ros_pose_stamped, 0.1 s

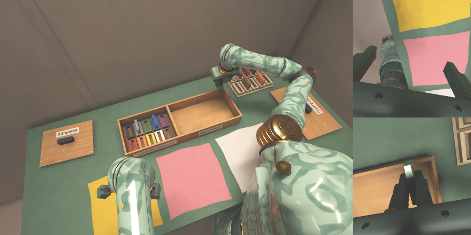R 244 -595 146, 9 -23 -97, -91 -41 1, 12. L 474 -32 256, 0 0 -100, 0 -100 0, 110. Base. Camera 356 78 870, 8 -54 -84, -99 -9 -4
right_pose: {position: {x: 0.2443, y: -0.5955, z: 0.1461}, orientation: {x: 0.835, y: -0.536, z: 0.103, w: 0.071}}
right_gripper: {position: 0.0117}
left_pose: {position: {x: 0.4742, y: -0.0317, z: 0.2564}, orientation: {x: -1.000, y: 0.000, z: 0.001, w: 0.001}}
left_gripper: {position: 0.1100}
base: {forward: 0.0000, left: 0.0000, turn_left: 0.000}

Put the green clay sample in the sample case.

right_pose: {position: {x: 0.2923, y: -0.5694, z: 0.1467}, orientation: {x: 0.835, y: -0.535, z: 0.104, w: 0.069}}
right_gripper: {position: 0.0088}
left_pose: {position: {x: 0.4745, y: -0.0314, z: 0.2562}, orientation: {x: -1.000, y: 0.000, z: 0.001, w: 0.000}}
